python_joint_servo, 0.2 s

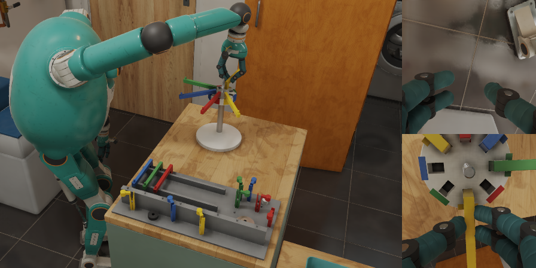R joints 126 56 -106 62 -55 92 65, 564 -242 1132, -4 4 -100, -78 62 5, 4, tips 0 -10 145, 12 11 146, -12 11 146. L joints 17 39 -89 58 -148 18 -48, 67 331 372, -7 -6 -100, -36 -93 9, 30, tips 0 24 146, 12 -23 147, -12 -23 147. Torso joints 469. Base. Camera 174 -1514 1829, 18 79 -58, 98 -19 5
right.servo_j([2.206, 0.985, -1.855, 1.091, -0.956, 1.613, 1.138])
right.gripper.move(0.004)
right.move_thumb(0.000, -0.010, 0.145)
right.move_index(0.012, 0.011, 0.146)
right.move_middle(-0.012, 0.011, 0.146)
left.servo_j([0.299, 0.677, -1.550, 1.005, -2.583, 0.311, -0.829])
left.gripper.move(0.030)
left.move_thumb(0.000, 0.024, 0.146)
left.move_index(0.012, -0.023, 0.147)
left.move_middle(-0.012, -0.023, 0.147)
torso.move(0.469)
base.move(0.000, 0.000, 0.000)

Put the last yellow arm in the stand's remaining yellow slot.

right.servo_j([2.223, 0.988, -1.893, 1.108, -0.936, 1.587, 1.136])
right.gripper.move(0.000)
right.move_thumb(0.000, 0.010, 0.135)
right.move_index(0.012, -0.005, 0.139)
right.move_middle(-0.012, -0.006, 0.139)
left.servo_j([0.299, 0.682, -1.542, 1.013, -2.592, 0.316, -0.826])
torso.move(0.468)
